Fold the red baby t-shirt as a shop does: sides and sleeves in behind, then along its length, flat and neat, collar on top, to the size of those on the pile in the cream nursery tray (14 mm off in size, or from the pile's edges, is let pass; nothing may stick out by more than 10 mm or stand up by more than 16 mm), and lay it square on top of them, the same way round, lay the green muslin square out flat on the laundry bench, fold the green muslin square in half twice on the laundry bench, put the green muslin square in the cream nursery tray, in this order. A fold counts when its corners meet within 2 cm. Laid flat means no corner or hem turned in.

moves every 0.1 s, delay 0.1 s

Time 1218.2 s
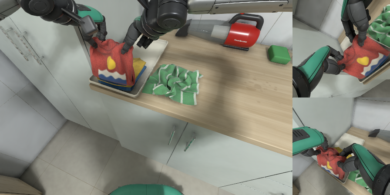C552 R483562346442582501514508599003t516540623i523559625m506558625r490543556l478541551e589515294 L459562355483596524449512415001t517460623i524443626m506445624r490457556l478459551e387541276 E500546

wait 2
R500500500499500501500 L501501500500500501500
R501501501 L501502501499500501500
R501502503499500500500 L501502502
R501503503499500500500 L501502502
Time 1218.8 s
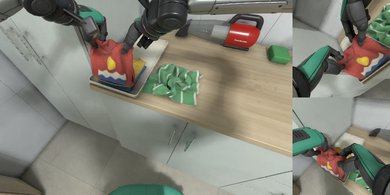C552 R483562347442581501514509599003t516540623i523559625m506558625r490543556l478541551e589515294 L459563355482596523449511415001t517460623i524443626m506445624r490457556l478459551e388541277 E500546

R501504503498500500500e499497500 L501503503499501501500
R502504504e499498500 L501504504498500501500
R502504505498500500500 L502505505498500501500
R502505506497500501500 L503505506498500501500
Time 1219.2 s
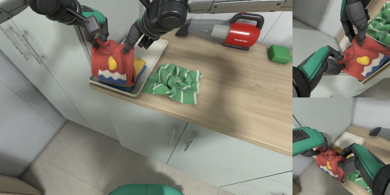C553 R484563348442581499514512598003t516540623i523559625m506558625r490543556l478541551e588514294 L459564357481596521449509414001t517460623i524443626m506445624r490457556l478459551e389541278 E500546

R502506508497500501500 L503505507497500502500
R504507509497500500500 L503507508497500503500e508497509
R505508510496500500500 L504508510497500503500
R504509511496500501500 L505507511497500502500
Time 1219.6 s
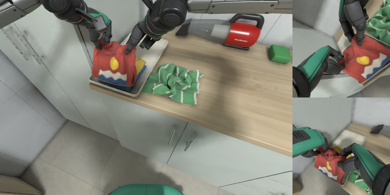C553 R485566352441581494513517598003t516540623i523559625m506558625r490543556l478541551e588516295 L461567360478596517449503414001t517460623i524443626m506445624r490457556l478459551e392541281 E500546

R504509512497500501500 L505509511496500502500
R505508511497500500500 L505509511496500502500
R504508509496500500500 L504508509497500502500
R503508508496501501500 L503508507497500502500
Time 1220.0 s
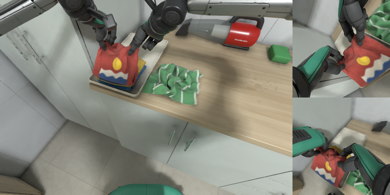C553 R487570357441580490513522597003t516540623i523559625m506558625r490543556l478541551e587519296 L463571365475596511449496414001t517460623i524443626m506445624r490457556l478459551e397541286 E500546

R503509507497501501500 L503508506497500502500
R503509507497500500500 L503508506498500502500
R503508506497500500500 L502508506498500502500
R502507504497500500500 L502508505498500502500
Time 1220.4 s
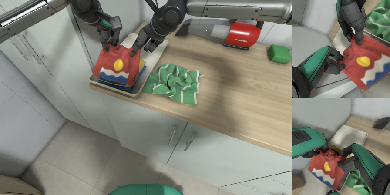C553 R488574360440579485513528595004t516540623i523559625m506558625r490543556l478541551e586522297 L464575367472596507449491414001t517460623i524443626m506445624r490457556l478459551e401542289 E500546

R502507504498500500500 L502507503498500501500
R501506503498500500500i499490497 L502506503498500501500
R501506503498500500500 L501505503498500501500
R501505502498500501500 L501504502
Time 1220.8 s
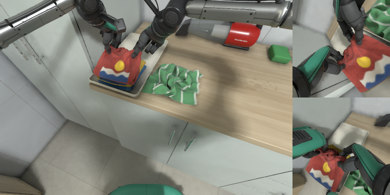C553 R489577361440578483513531594004t516540623i523559625m506558625r490543556l478541551e585524297 L464578369470595503449487415001t517460623i524443626m506445624r490457556l478459551e404543291 E500546

L500503501
Rt502520492
hold
L500499499
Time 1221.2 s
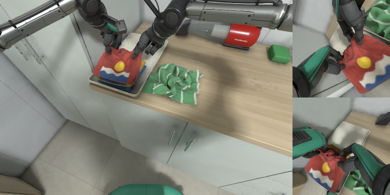C553 R489578362439577481513533594004t516539623i523559625m506558625r490543556l478541551e585525298 L464579369470595503449487415001t517460623i524443626m506445624r490457556l478459551e405543292 E500546

R500500500i499490496
hold
R500499500
R499495497501500499500 L499495498
R498491495502500499500e500491499 L498491495501500499500
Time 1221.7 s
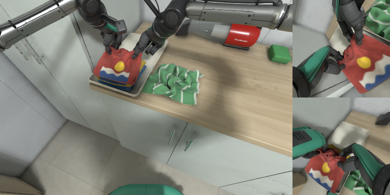C553 R489578362439577482513532594003t516539624i524558625m506558625r490543556l478541551e585525298 L464579369470595503449487415001t517460623i524443626m506445624r490457556l478459551e405543291 E500546

R498489494503500500500 L498489494502500499500
R498489493503500500500 L498489494503500499500
R498489494503500500500 L498489495503500498500
R498490496503500500500 L498490496502500498500
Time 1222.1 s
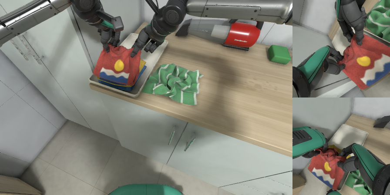C552 R488574359440579485513528595003t516539624i524558625m506558625r490543556l478541551e586522297 L464574367472596507449491414001t517460623i524443626m506445624r490457556l478459551e402542290 E500546

R499493498503500499500 L499493497502500498500
R499495499 L499495499502500499500
R500497500501500500500 L500497501
R501498502 L501498503
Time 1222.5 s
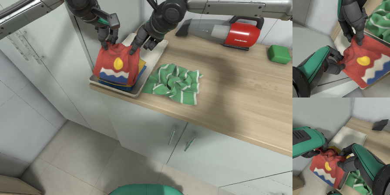C552 R488571359440579488514525596003t516540624i524558625m506558625r490543556l478541551e586520296 L463572366474596509449494414001t517460623i524443626m506445624r490457556l478459551e400542288 E500546

R502499504 L502499503
R502500505 L502500504
R502502505499500500500 L502502505499500500500
R502504505498500500500 L502504505498500501500
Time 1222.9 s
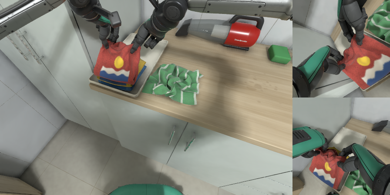C552 R488571360440579488513525596003t516540624i524558625m506558625r490543556l478541551e586521296 L464572368474596509449494414001t517460623i524443626m506445624r490457556l478459551e401542289 E500546

R503508506497500500500 L503507506498500502500
R503511507496500501500 L503511507497500502500
R503513507496500501500 L503513506497500502500
R503512506497500500500 L503513505498500502500
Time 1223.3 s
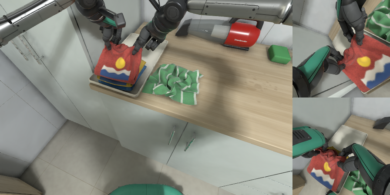C552 R489575363440578484513530595003t516539624i524558625m506558625r490543556l478541551e585523297 L465575371471596505449489415001t517460623i524443626m506445624r490457556l478459551e404542292 E500546

R502511504498500500500e496502502 L502511504498500502500
R502509504498500501500 L501510504498500501500
R501508503498500500500 L502508503498501501500
R501508502497500500500 L502508502498501501500
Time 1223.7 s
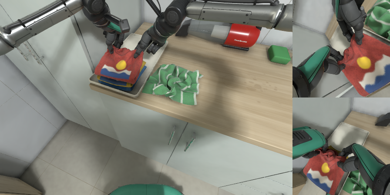C552 R490580365439577481513533593003t516539624i524558625m506558625r490543556l478541551e584525298 L466581373469595502449485415001t517460623i524443626m506445624r490457556l478459551e408544294 E500546

R501507502 L501507502498500501500
R501506502498501500500 L501507501
R501505501 L500505501499500501500
R500504501499500500500 L500504501499500501500
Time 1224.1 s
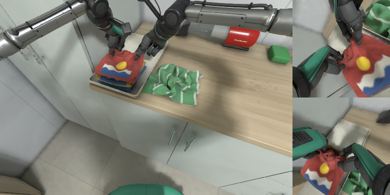C552 R491583366439576478513537592003t516539624i524558625m506558625r490543556l478541551e583527299 L466584373468595499449482416001t517460623i524443626m506445624r490457556l478459551e410544294 E500546

L500502500
R500501500
hold
hold
hold
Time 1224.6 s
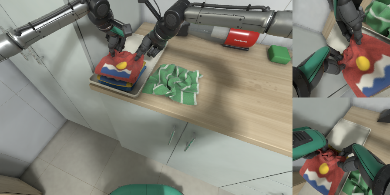C552 R491584366439576478513537592003t516539624i524558625m506558625r490543556l478541551e582528299 L466585374467594499449481416001t517460623i524443626m506445624r490457556l478459551e410545295 E500546

hold
L500500500
hold
R500501499t503531484i497485494m499484492 L500501500t502471485i496518492m499513493
R500502500t505538477i496481491m498480489 L501502500t504463479i495522490m498517490
R501504500501500500500t505539477i496480491 L501503500499500500500t504463478
R500504500 L500504500t504462477i495523489m497517490
R500505499501500500500 L500504499499500501500m497517490
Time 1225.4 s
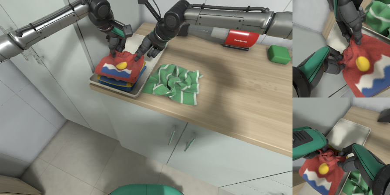C552 R491585366439576478513537592002t517540623i527557624m508558625r490543556l478541551e582529299 L466586374467594498449481416000t518459623i525443626m508446624r490457556l478459551e411545295 E500546

R500504500t506539476i491487494m496479489 L500504499t503462477m497517490
R501505500501500500500 L500505500i494524489
R500506500501500500500i493486493 L500506500
R501507500501500499500t507539476i497482491 L500507500501500500500t503465480i495522490m499514492l500500501
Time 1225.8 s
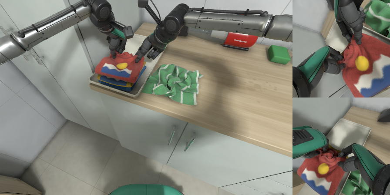C552 R491586367439576480513535593000t514541623i523555624m507557625r490543556l478541551e583529299 L466587374467594498450480416000t518459623i524443626m506448623r490457556l478459551e411545295 E500546

L499506501503500498500t500479491i497513495m499506497r500500503l501501503
Ri495483492m497479489 L499506501504499497500t498500499i499501498m500495501r500503505l501502507e492501496
L499506503503499497500t498507501i501497499m502492502r500502505l500501505
L500505503503499498500t498508501i500495500m502491502r500501503l500501503
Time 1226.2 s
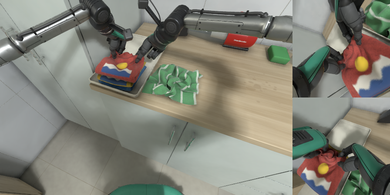C552 R491586367439577481513533593000t514541623i523554624m507557624r490543556l478541551e583529300 L467587374469595502450485415000t517460623i524444626m505447623r490458559l479460554e409546295 E500546

Ri498481491 L500504503503499499500t498509501i501493501m501491502r500500502l500500502
L500503503502498499500t498510501i500491501m500494501r500500502
L500503503501498499500t499510501i500491501r500500502
Ri496483492 L500504504501498499500t499510501i500489501m500497500r500500502l500500501
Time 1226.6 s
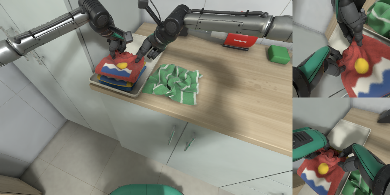C552 R491586367439577481513533593000t514540623i524554624m507557625r490543556l478541551e583529299 L467587375471596505451490414015t515468624i523440625m507436626r490459563l478460558e408546294 E500546

L500503504501498499500t500509501i501490501r500500502
Rt507540476 L500503503501498499500t500510500i501488500m500496499
Ri500481491 L500503503501498499500t500509500i501490500r500500501l501500501
L500503503501498500500t501509500i501489501m500495500
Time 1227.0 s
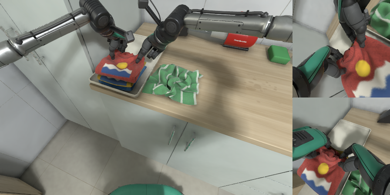C552 R491586367439577481513533593000t513540623i519554624m506557624r490543556l478541551e583529299 L468587376472596506453492412026t514475624i523433625m507434626r490459565l478460559e409547294 E500546

L500503504501498500500m500497500
Ri496483492 L500503504501498500500t501508500i500490501m500496500
L500503503t501506500
Ri495485492 L501503503500499500500t501507500i500489500m500496500
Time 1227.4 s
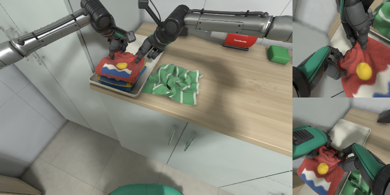C552 R491586367439577481513533593000t514540624i525552624m507557625r490543556l478541551e583529299 L468587377473596507455494411039t514482624i524427625m507429625r490459566l479461560e409547294 E500546

L501503504i501489500
Ri495485492m497479489 L500503504500499500500t502507500i501489500m500495500
Ri497484492 L500503504t502505500
L500503504500499500500t502506500i501488500m500496500
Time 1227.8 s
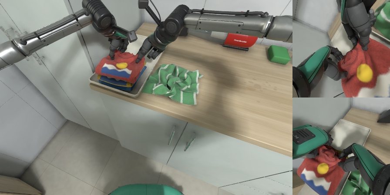C552 R491586367439577481513533593000t513540623i522553624m507557625r490543556l478541551e583529299 L468587378473596507456495410049t514487624i523422624m507424625r490459566l479461560e410547295 E500546

L500503504i501488501
L501504504500499500500t501506500i501486500m500496500
L501504504t501504500i501487500
L501503503500499500500i500498500
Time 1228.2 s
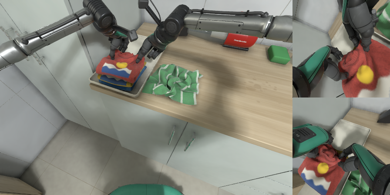C552 R491586367439577481513533593000t513540623i522553624m507556625r490543556l478541551e583529299 L469587379473596507457495410059t516491624i524413625m507420625r490459566l479461560e411547295 E500546

Lt501500501i499508501
Lt501498501i499510501
Lt501497501
R500507499 Lt501497501
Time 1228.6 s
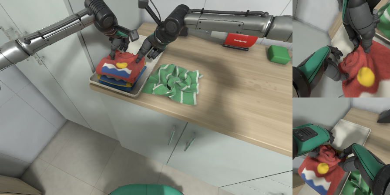C552 R491586367439577481513533593000t513540623i522553624m507556625r490543556l478541551e583529299 L469588380473596507458495409062t515493624i524415626m507418625r490459566l479461560e412547295 E500546

Lt501496500
Lt502495500
Lt502495500
Lt502494500
L499502501502500499500
R500506500501500499500 L499501501504501497500t502494500
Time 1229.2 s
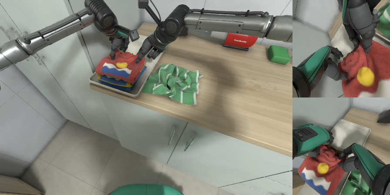C552 R491586367439577481513533593000t513540623i522553624m507556625r490543556l478541551e583529299 L469587380473596507458495409058t515491624i523418626m507418625r490459566l479461560e412547295 E500546

R500505499502500499500 L499501500506502496500t502494500
R500504499503501499500 L499500500507502496500t502493500
R500504500503501499500i498483491 L499500500507501496500
R500503500503500499500 L499501499507501496500
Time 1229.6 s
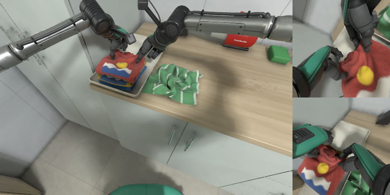C552 R491586367439578485514529595000t513540623i522553624m506557625r490543556l478541551e584529299 L469586379477596516456505410056t515489624i523418626m507418625r490459566l479461560e408548293 E500546

R500502500503500499500 L500501499507502496500t501494500
R500502500503501499500m498479488 L499500500507502496500
R501502500504501499500t508538479i499485493m498481490r500500501 L499501500506502497500
R501502501506502499500t505523490i501492497m499489495r500498503l501498502e502495499
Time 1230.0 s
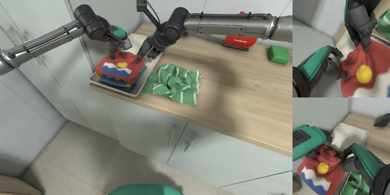C552 R491586367440579489515524596000t513540623i521553624m506556625r490543556l478541551e584528299 L469585379483595526454515412054t515487624i523418626m507418625r490459566l479461560e403550289 E500546

R501502502507502499500t503502499i502503501m500500499r500499505l501498505
R501502503506502499500t502494500i503507501m499503500r500499505l501498508 Lt502497500
R500502503505502499500t502492500i502509501m500505500r500499504l500499506
R500501502504502499500t501492501i502508501m500505501r500500502 Lt503500500
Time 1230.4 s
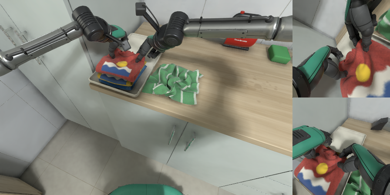C552 R491586367441581499518515597007t515536624i523558625m506559625r490541561l479539557e585526298 L469585379483595527454517413052t514485624i523418626m507418625r490459566l479461560e402550288 E500546

R500500501503502499500t501493500m500505500r500500502 L500502500
R501501502502503499500t500493500i500503500m500505500r500500502l500500501 Lt503501501
R501501503502503500500t500492500i499503500m500507500r500500502
R500501502502503500500t500493500m500505500r500500502 Lt503502501
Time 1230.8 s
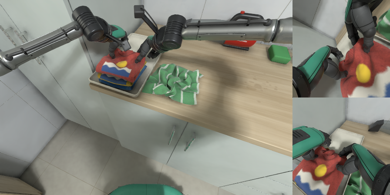C552 R492586368442582504522510597021t516528624i524564625m506564625r490541564l478539559e585527298 L469585379483595528454517413053t515486624i523418626m507418625r490459566l479461560e402550288 E500546

R501500502501503500500t500493500i500504500m500506500
R501500502501503500500i500503500r500499501 Lt503502500
R501501502t500494500i500504500m500504500 Lt503503500
R500501502500502499500i500503500m500501501
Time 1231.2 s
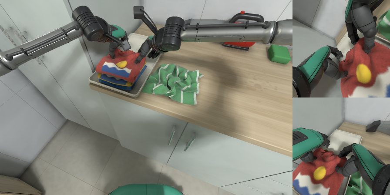C552 R492586369442581508526508596033t516521624i524568625m506571625r490540566l478539560e585527298 L469585379483595528454517413053t515486625i523418626m507418625r490459566l479461560e402550288 E500546

R501500503500502499500t499494501i500505500m500504501 Lt503503500
R501500503501502500500m500504501 Lt503503500
R501501502t499495500i500505500m500507500
R501501502500501500500t500497500i500503500m500505500 Lt502503499
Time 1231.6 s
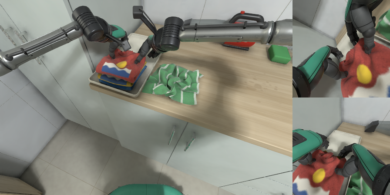C552 R493586370443582511529508596043t515515625i524573626m506574625r490540566l478539560e584527298 L469585379484595528454517413054t515487625i523418626m507418625r490459566l479461560e402550288 E500546

R501501503500501500500t500496500i500504500m500507500
R501500503500501500500t500497500i500503500 Lt502503500
R501500503t500496500i500505500m500505500
R501500503m500501500
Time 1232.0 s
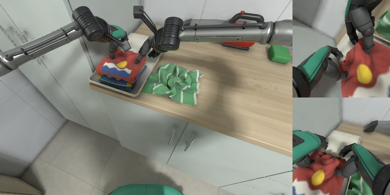C552 R493586371443582511530508595053t515511624i524578626m507581625r490540566l478539560e584528298 L469585379484595528454517413055t515488624i523418626m507418625r490459566l479461560e402550288 E500546

R501501502500501500500t500495499i500505500m500503500
R500500503m500502500
R500500502
R500500501t500499500
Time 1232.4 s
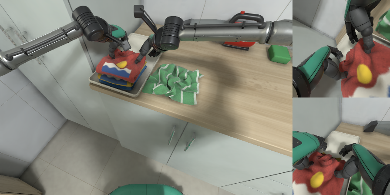C552 R493586373443582512531508595062t515506624i524583626m507584625r490540566l478539560e584528299 L469585379483595528454517413055t515488624i523418626m507418625r490459566l479461560e402550288 E500546

Rt500501501
Rt500502501
Rt500503501 Lt501503501
Rt500503500
Rt500503500
Rt500503500
Rt500503500
R500501501 Lt502504500
hold
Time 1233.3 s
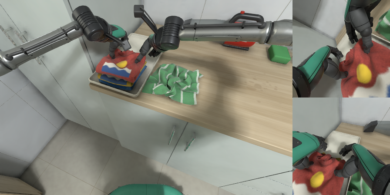C552 R493586373443582512531508595058t515510624i524583626m507584625r490540566l478539560e584528299 L469585379484595528454517413055t515488625i523418626m507418625r490459566l479461560e402550288 E500546

R499501501
Rt499502500
hold
Re499496500
R500498501 L499500500
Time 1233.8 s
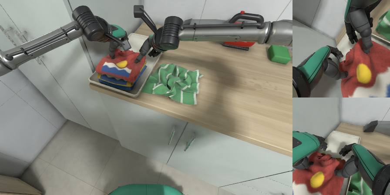C552 R493586373443582512531508595058t515510624i524583626m507584625r490540566l478539560e584528299 L469585379484595528454517413055t515488625i523418626m507418625r490459566l479461560e402550288 E500546

R500495501 L499498500
R500493500 L499495500t502504499
R500491500 L499491500t501503499
R500489500t500499500 L500489500
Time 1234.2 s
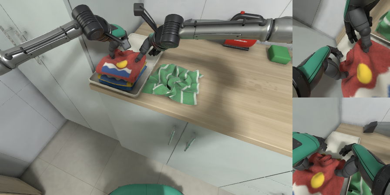C552 R493585373443582512531508595057t515511624i524583626m507584625r490540566l478539560e584526298 L469584379484595527454517413057t516490625i523418626m507418625r490459566l479461560e402550288 E500546

R500488499 L500487500t499499500
R501486499499498499500 L500487500498501500500t499497500
R502485498497496498500 L500486499496502501500e501489504
R504485496497496497500 L500485498496503501500t499498500
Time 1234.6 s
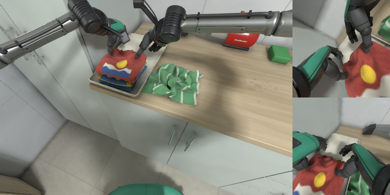C552 R494580373444582511530508595058t514511624i524583626m507584625r490540566l478539560e584524298 L469579379484595527453516413057t516490624i523418626m507418625r490459566l479461560e402548289 E500546

R507485495497496497500 L500485498496503501500
R508485493497496498500 L499486498496502501500
R508485492497496498500e506488495 L500487497497502501500
R507487493497496498500e506490495 L500488497497502501500
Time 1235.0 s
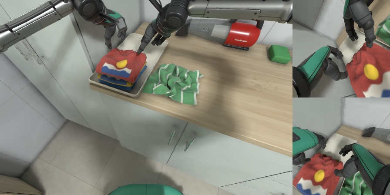C552 R496573370446584504524512596058t514510624i524583626m507584625r490540566l478539560e587520296 L469573378483596521450510414056t515489624i523418626m507418625r490459566l479461560e403544290 E500546

R506490494498497498500 L500490497497502500500
R504495496 L500494498
hold
R500499500
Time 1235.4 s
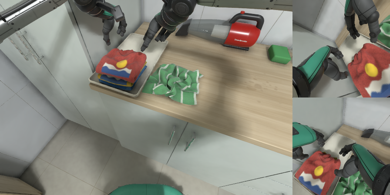C552 R499569368449586499521514597058t514510624i524583626m507584625r490540566l478539560e589518295 L469569377483597518447507415056t515489624i523418626m507418625r490459566l479461560e403542291 E500546

hold
hold
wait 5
R500499501498500499500t501503500i500499500m500499500 L497500493501500500500t500495500i500504499m500505500
R499499502497500499500t501508500i500496500m500496500r500500499l501501499 L495500486502499499500
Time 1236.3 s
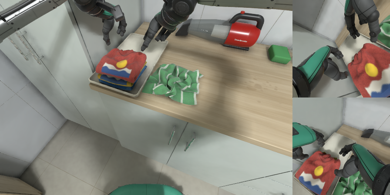C552 R499569368449586498521514597058t514510624i524583626m507584625r490540566l478539560e589517295 L469569376483597519447507415055t515488624i523418626m507418625r490459566l479461560e403542291 E500546

R497499503497500499500t501502500i500499500m500499500r500501500l501500500 L494500483502499497500t500495500i500505500m500505500
R496499502497500499500t500508499i500495499m500495499r500501499l501500499 L493501483503498497500t500494500i500504500m500505500
R497499502497500498500t500499500i500498500m500498500r500500501l500500501 L493502483504498497500t500496500i500504500m500505500
R498500502497500498500t500504500i500498500m500497500r500499500l500500499 L494502484504499496500t500494500i500505500m500505500
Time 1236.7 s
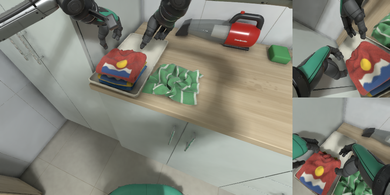C552 R498569369450586494521518596047t515517624i524579625m507580625r490541565l479539559e586517296 L466569369486596523450513414042t515482624i523424625m507425625r490459566l479461560e397543286 E500546

R497500502497500498500t500498500r500500501l500500501 L495503485505499496500t500497500m500505500
R497500503497500498500i500498500m500498500 L494504485506498496500t500495500i500504500m500505500
R497500502497500498500t500499500 L494504486507498496500t500497500i500504500m500505500
R497500502497500498500i500498500 L494504486507499496500t500497500i500504500m500505500
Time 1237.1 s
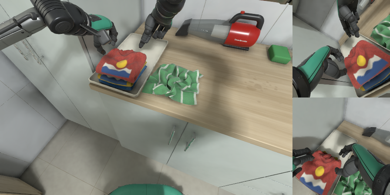C552 R497569370453588490521522595046t515516624i524578625m507578625r490540566l479539560e582517297 L464571363491595531453523415032t515477624i523429625m507431625r490459566l479461560e390545278 E500546

R496500502497500498500t500505500i500498500m500498500r500500499l500500499 L495504486506500496500t500497500i500504500m500504500
R496500502497500498500t500502500r500500499 L495505486506500496500t499497500i500504500m500504500
R497500502497500498500t500506500i500497500m500497500 L495507487505499497500t499497500i500504500
R496500502497500498500t499500500i500499500m500499500 L495508489503499498500t500496500i500504500
